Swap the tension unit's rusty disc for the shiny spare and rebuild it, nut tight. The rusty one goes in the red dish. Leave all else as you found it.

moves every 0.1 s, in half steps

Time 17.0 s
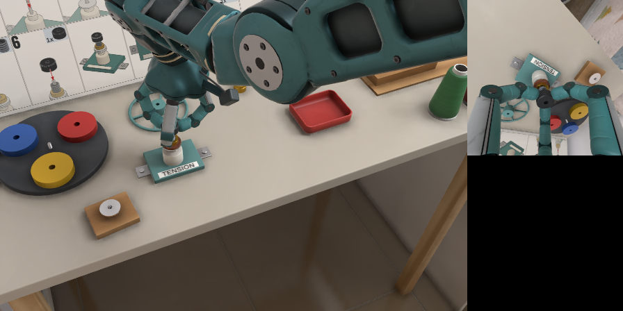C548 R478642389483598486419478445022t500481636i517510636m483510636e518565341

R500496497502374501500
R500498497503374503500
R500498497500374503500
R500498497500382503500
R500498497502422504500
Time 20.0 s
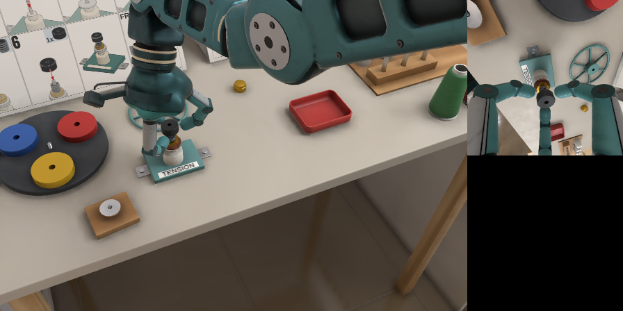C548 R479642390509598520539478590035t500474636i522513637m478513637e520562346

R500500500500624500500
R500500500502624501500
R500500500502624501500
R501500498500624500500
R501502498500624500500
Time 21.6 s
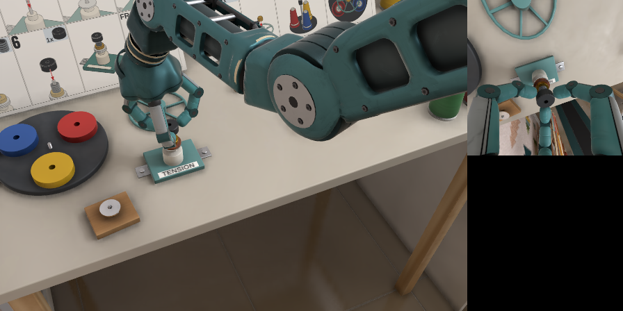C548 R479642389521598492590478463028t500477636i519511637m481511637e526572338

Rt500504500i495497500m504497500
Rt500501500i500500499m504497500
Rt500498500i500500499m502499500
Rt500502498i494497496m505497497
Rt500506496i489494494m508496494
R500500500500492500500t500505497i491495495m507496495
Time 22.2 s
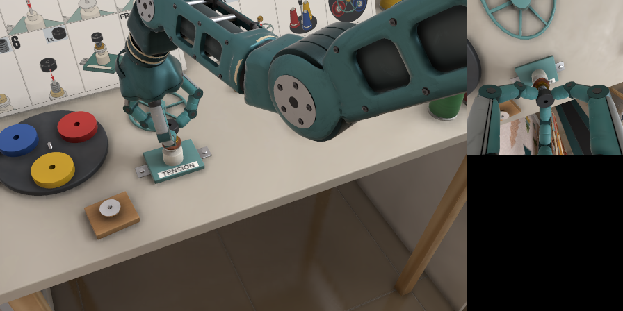C548 R479642389521598492590478463023t500479635i517510636m484509636e526572338

R500500500499450502500t500505497i491495494m508496494
R500498500497406500500i491495494
R499498502498380499500t500505497i490494494m509495494
R499498502500374500500t500506497i489494493m510494494
R497498500499374502500t500507497i488493492m511494493
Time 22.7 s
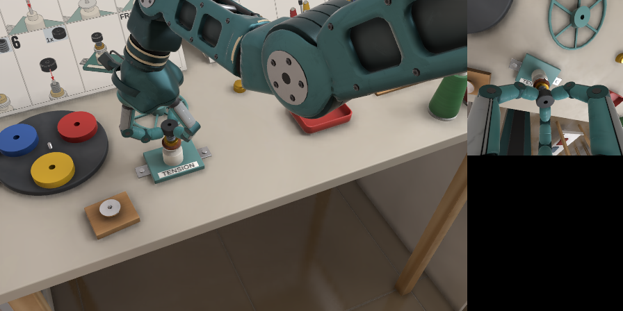C548 R480642390520597511585478547022t500480635i517510636m484509636e524569341

R498498499499374502500t500508496i487493491m511493492
R498498499499374502500
R498498499500374500500t500507496
R498498499498374499500
R498498499498374499500
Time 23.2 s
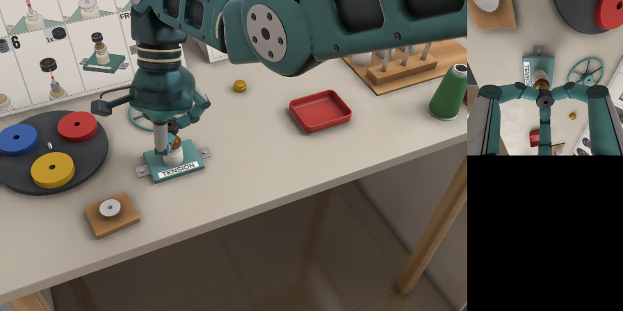C548 R479642391499598521496479598022t500480635i517510636m484509636e519561347

R498498499501374498500
R498498499501374498500
R498498499501374498500
R498498499501374498500
R500498497503372500500
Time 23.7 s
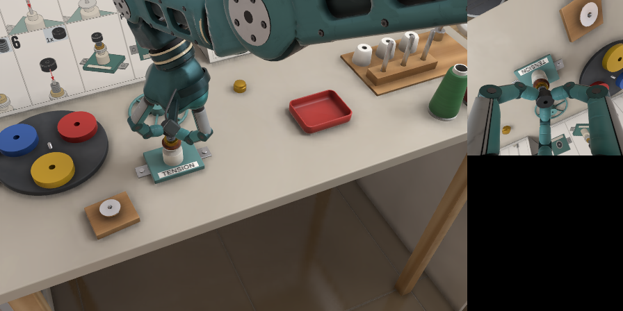C548 R478642390480598507411478539022t500480635i516510636m484509636e515557347

R500498497503372500500
R500498497503374500500
R500498497503374500500
R500498500503372500500
R500498500503374500500
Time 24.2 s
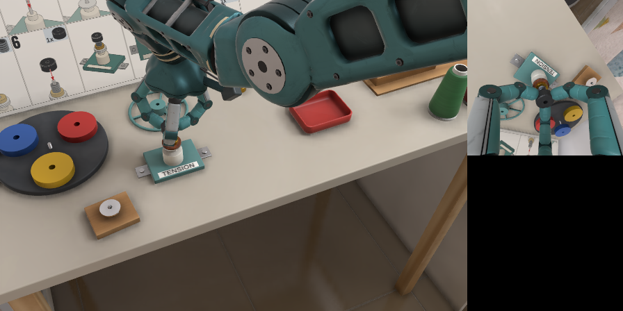C548 R478642389484597484426477436022t500480635i516509636m484509636e518565341

R500498500503374503500
R500498500503374503500
R500498500503374503500
R500498500503382503500
R500498500503424503500
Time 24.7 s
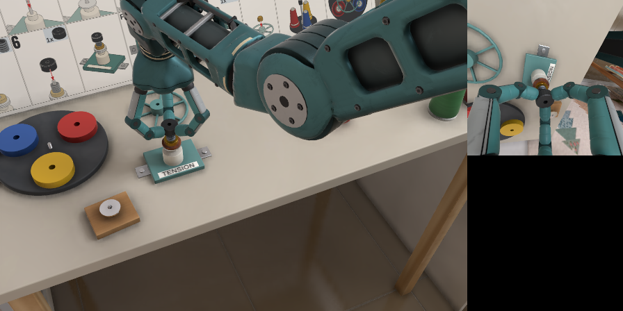C548 R479642389505597478520477405022t500480635i516509636m484509636e523571337

R499498502502468501500
Rt500506497i489495493m509494494
Rt500504498i490496494m507495495
Ri490496494
Ri490496494
Ri490496494
R499498502i490496494
Ri490496494
Rt500505498i489495493m508495495
Rt500506497i488495492m509494494
Rt500507496i487494491m510493493
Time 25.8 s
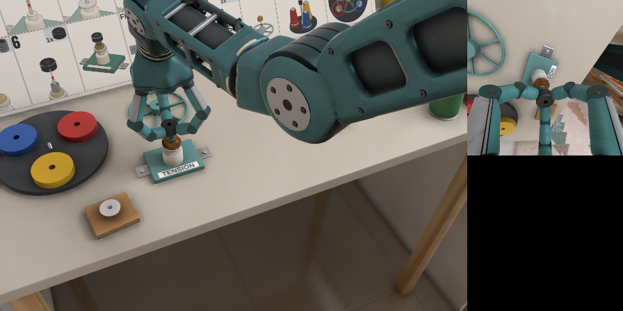C548 R479642389506597479526478406022t500480635i517510636m484509636e524572337

R499498502500502500500t500504498i493497496m506496497
R499498502500504500500t500499500i499500500m501500500
R499498502500506500500i501500500m499500500
R499498502500510500500t500498500i501501500m499501500
R500500500500536500500t500498500i501501499m498501499
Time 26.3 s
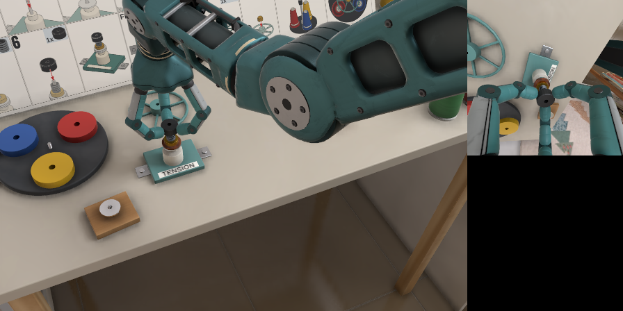C548 R479642389504598479519478404026t500478636i519511637m482510637e524572337

R500500500500580500500t500497500i502501499m498501499
R500500500498612499500i503502499m497502499
R500500500498624499500t500498500
R500500500500624500500m497502500
R500500500501624498500
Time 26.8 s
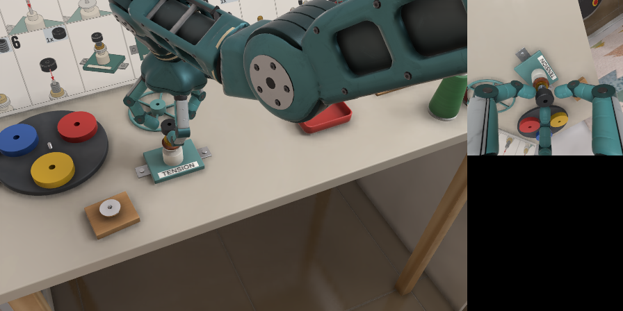C548 R478642389486597483438477425033t500475635i522513636m479512636e520568339

R500500500500624497500
R500500500498624499500t500499501
R502500501500624500500
R502500501500624500500
R502498501498624499500
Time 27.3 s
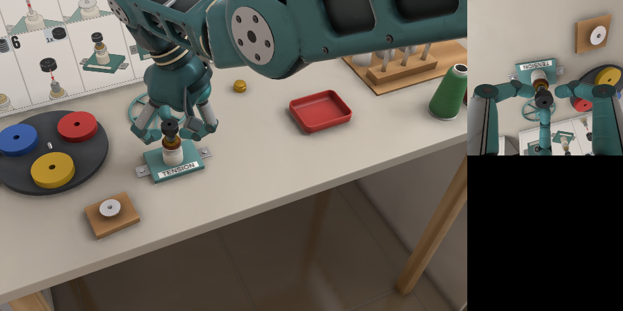C548 R478642390479598507408478532035t500474636i522513636m478513636e516560345

R500498500498624499500
R500498500498624499500
R502500501500624500500
R503500503500624500500
R503500500500624500500
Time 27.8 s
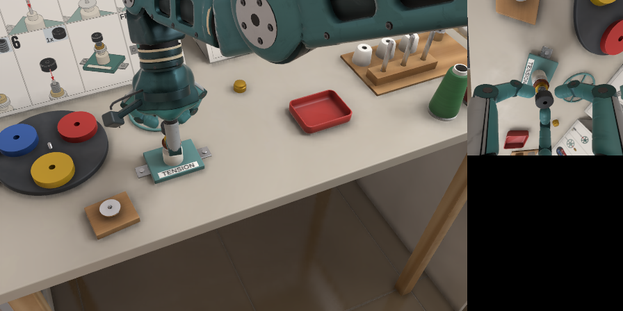C548 R478642390497598521487478597035t500474636i522513636m478513636e517558348

R500500500500624500500
R501502498500624500500
R502500501500624500500
R502500501499624502500
R502500501502624501500
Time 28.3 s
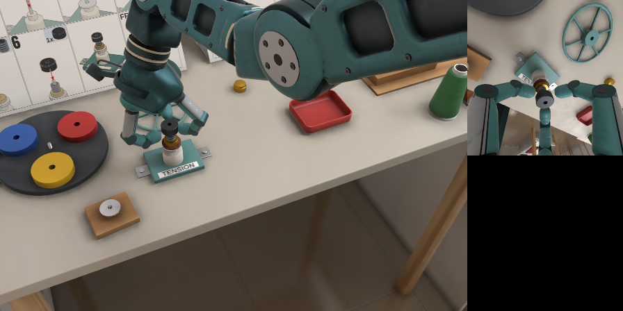C548 R479642390518598511581478555035t500474636i522513636m478513636e522565344

R501500498502624501500
R500500497500624500500
R501500498500622500500
R498500499502596501500
R498502499502550501500
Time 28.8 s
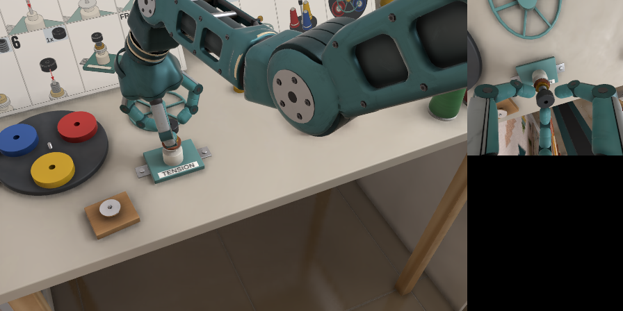C548 R479642390520598492591478464035t500474636i522513636m478513636e525571339

hold
hold
hold
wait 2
R501500498
R503502497
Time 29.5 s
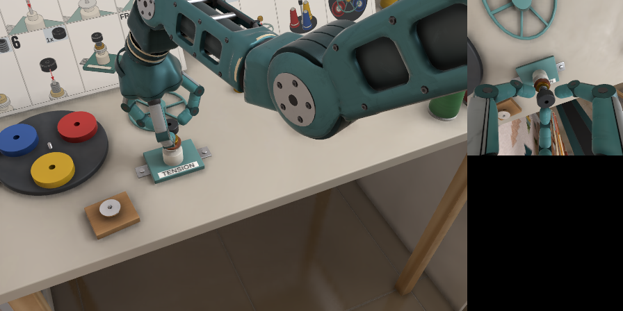C548 R479642390520598491590478462035t500474636i522513636m478513636e526572338

hold
hold
hold
Rt500506500i496498500m504498500
hold
Ri496498500
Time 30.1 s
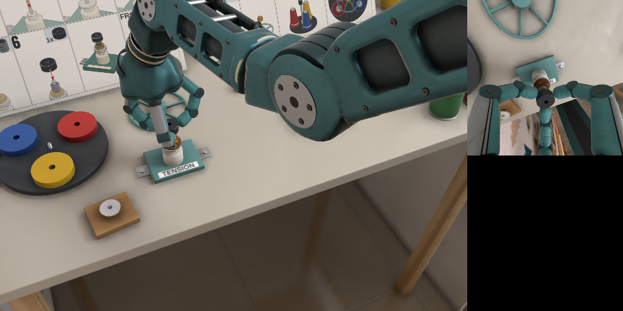C548 R479642389520598491590478462028t500478637i520511636m481511636e526572338

Rt500499500i496498500m504498500
Ri501500500m504498500
hold
R500500500t500501499i497498498m502499499
Rt500505497i492496496m505497496
hold
Ri493496496m505497496
R499498502500474500500t500505498i492496496m507496496
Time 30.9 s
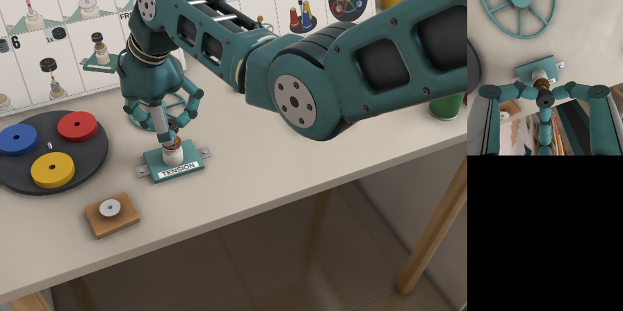C548 R479642389520598491590478463024t500479635i518510636m484509636e526572338

R499496502501426498500i491495495m508495495
R499496502500390500500t500505497
R497496503500376500500t500506496i490494493m509495494
R497496503500374500500t500507496i489494492m510494493
R499496502500374500500t500508495i488493491m511494492
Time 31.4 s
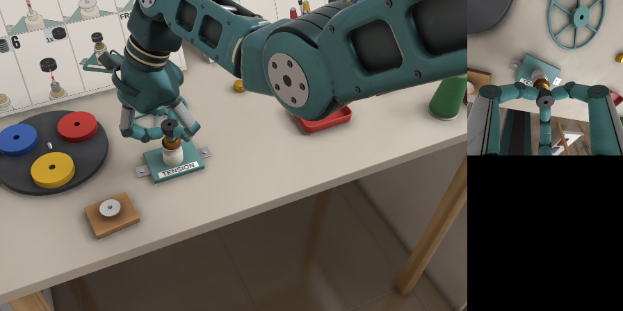C548 R480642390520597511586477546023t500480635i517510636m484509636e524568342

R499496502497374500500t500508496
R497496500498374499500
R497496500498374499500
R497496500498374499500t500507496
R497496500498374499500
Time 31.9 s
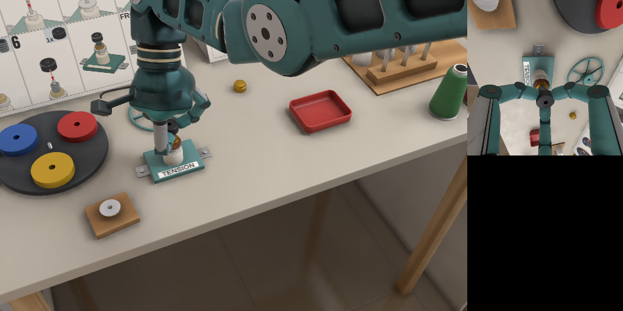C548 R479642391499598522496478598022t500480635i517510636m484509635e518560347

R497496500501374498500
R498496499501374498500
R498496499501372498500
R498496499501372498500
R498496499501374498500
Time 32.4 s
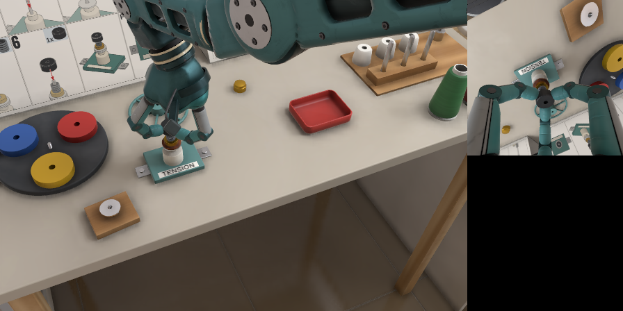C548 R478642390481598510415478549022t500480635i517510636m484509635e515558347

R500496500501374498500
R500496500503374500500
R500496500503374500500
R500496500503372500500
R500496500503372500500
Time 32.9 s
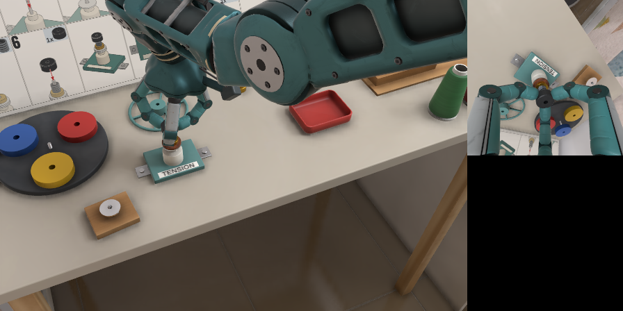C548 R478642389484597484426478437022t500480635i517510636m484509635e518565341

R500496500503374503500
R500496500503374503500
R502496501502374501500i487494492
R500496503502400501500i487494492
R500496503503448503500i487494492
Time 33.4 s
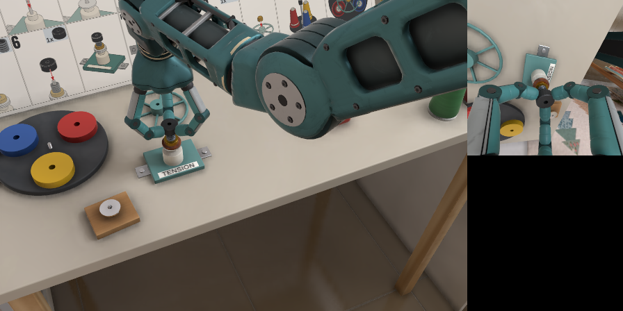C548 R479642389506597478519477405022t500480635i517510636m484509635e523571337

Ri487494491
Ri487494491
Ri487494491
Rt500504498i493497496m506497497
R500496503500504500500t500499500i499500500m501500500
R500496503500508500500i501500500m499500500
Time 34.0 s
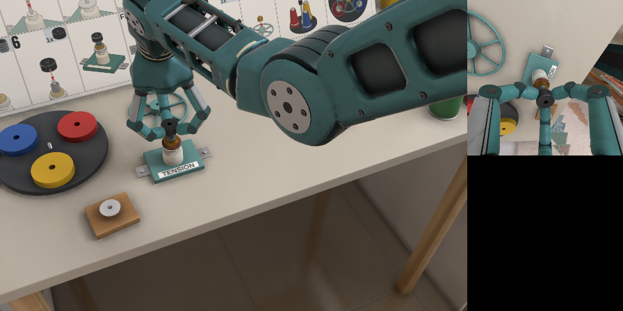C548 R479642389506598479525478405023t500479636i518510637m484509636e524572336

R500498503500510500500t500498499i501501499m499501499
R500498500500536500500t500498500i501501499m499501499
R500500500498576499500t500497500i502501499m498501499
R500500500500608500500i503502500m498501499
R500500500500618500500t500498500
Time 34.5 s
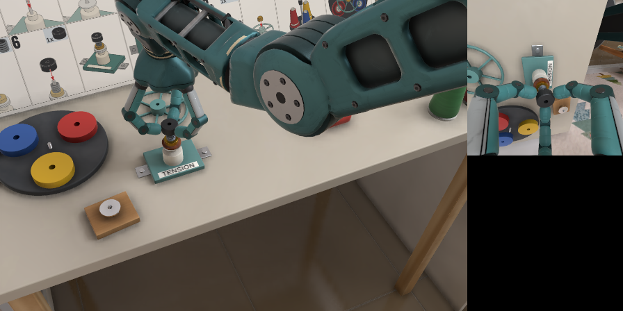C548 R479641389498598478488478403029t500476635i520511636m481511636e522570338

R500500500500620500500m497501500
R500500500500618500500t500499501m498501501
R500500500500618500500m498501501
R500500500500618500500
R499500502498620499500
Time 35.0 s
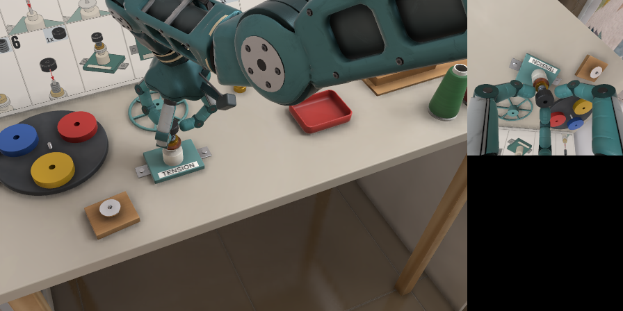C548 R478642390479598494406478473034t500474636i522513637m478513636e517564342

R500500500498620499500
R502498501500620500500
R502500501500620500500
R502498501500618500500
R502498501498618499500
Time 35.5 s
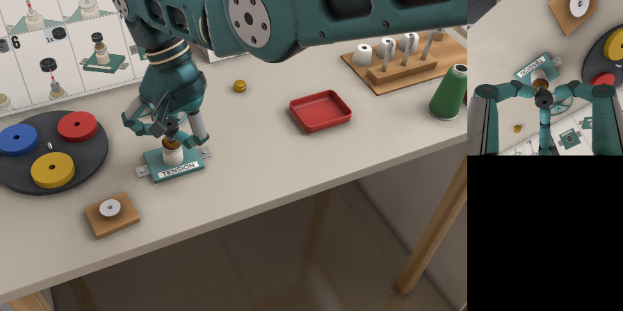C548 R478642390485598516431478569035t500474636i522513637m478513636e515557347

R502500501500618500500
R500498503500620500500
R501502498500620500500
R503500500500620500500
R503500500502618501500
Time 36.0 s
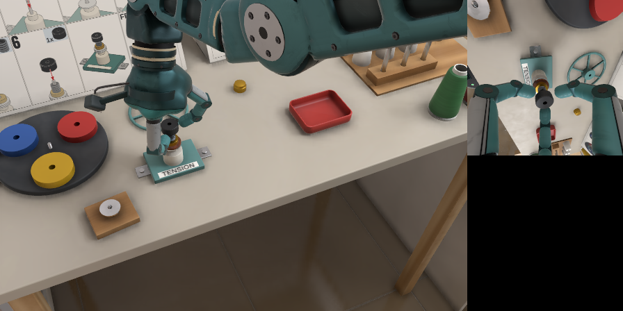C548 R479642391507598521527478594035t500474636i522513637m478513636e519561346

R502500501500618503500
R501502498500620503500
R501502498500620500500
R501500498500618500500
R500498500500618500500
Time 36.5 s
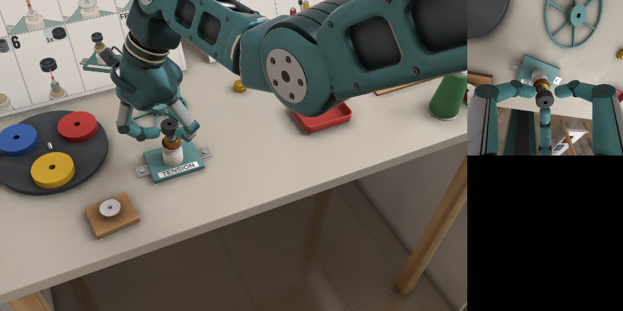C548 R479641390522597504595478522035t500474636i522513637m478513636e524569341

R501500498502618501500
R498500499503618500500
R498502499502594501500
R497500500500548500500
R500502497500514500500
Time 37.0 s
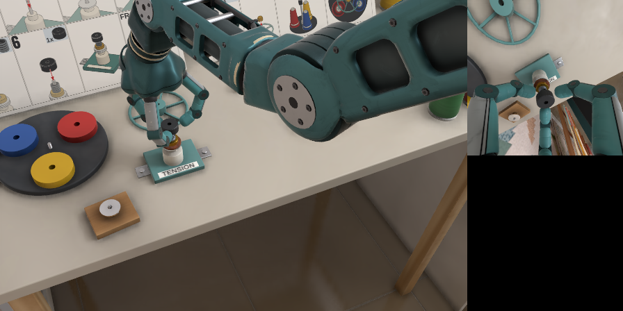C548 R479642390518598487580478444035t500474636i522513637m478513636e525572338

R498500499
hold
R500498500t500506500i496497500m504498500
hold
Rm504498500
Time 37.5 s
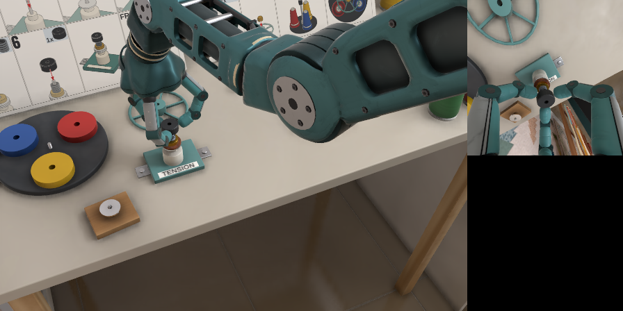C548 R479642390518598487579478443028t500479636i520511637m480511636e525572337

Rt500503500i496497500m504498500
Rt500498500i499500500m504498500
Rt500500499i497498498m503498498
Rt500504496i492495494m507496494
Rt500506496i490494493m509495493
R500500500500474500500i491495494
R501498498500426500500m508496496
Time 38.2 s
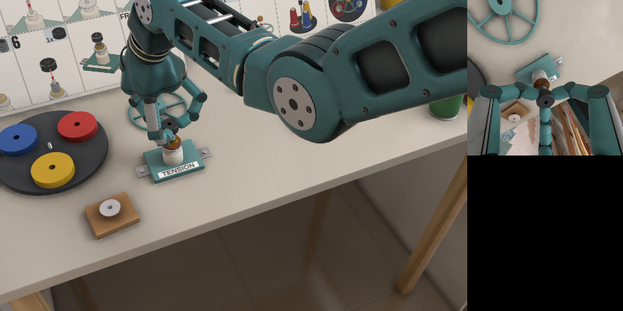C548 R479642389519598488582478448023t500480635i517510636m483510635e526572337

R501498498500390500500
R501500498498376499500m508496495
R501500498498374499500t500506497i490494494m509495494
R501498498500374500500t500507497i489494493m510494493
R501498498499374502500t500507496i488493492m511494493
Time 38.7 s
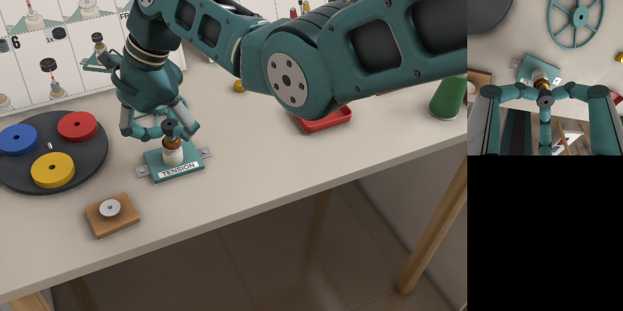C548 R479642390521597508591477536022t500480635i517510636m484509635e524569341

R500498500497376500500
R500498500498376499500
R498498499500376500500
R498498499500374500500
R498498499498374499500
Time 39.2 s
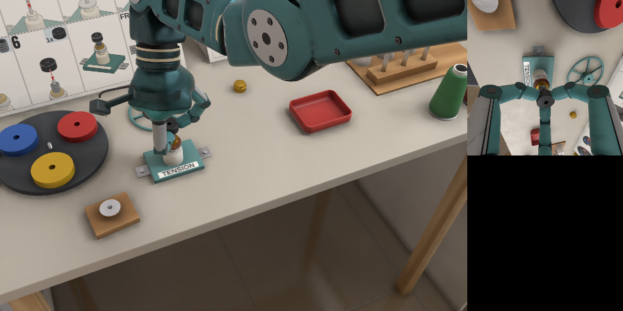C548 R479642390499598522497478597022t500481635i517510636m484509636e519561347

R498498499498376499500
R498498499500374500500
R498498499500374500500
R500498497501374498500
R498498499501374498500
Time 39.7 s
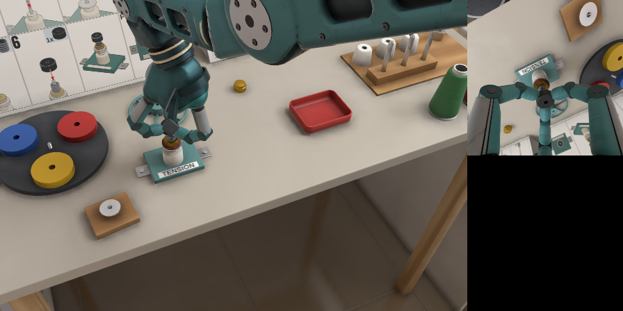C548 R478642390481598510416479550022t500481635i517510636m483510636e515558346

R498500499503376500500
R500498497502374501500
R500498497502374501500
R498500499502374501500
R498500499502374501500
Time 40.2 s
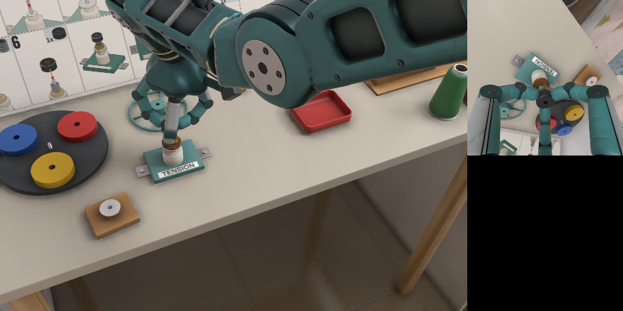C548 R478641389484598485424478439022t500481635i516510636m483510636e519566340

R498500499502374501500
R498500499502374501500
R500502497502374504500
R500502497502374504500
R500498500502402504500
